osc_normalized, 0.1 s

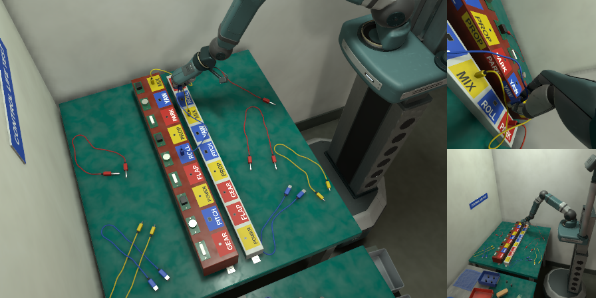R 631 -264 109, 8 -41 -91, 100 5 7, 0, tips 16 36 124, 16 58 126, 7 45 63. Base. Camera 879 729 1226, -21 -51 -83, -92 38 0

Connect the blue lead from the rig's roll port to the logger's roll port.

[0.000, -0.002, -0.011, 0.069, -0.033, -0.078, 1.00, 0.000, 0.000, 0.000, 0.000, 0.000, 0.000, 0.000, 0.000, 0.000, 0.000, 0.000, 0.000]
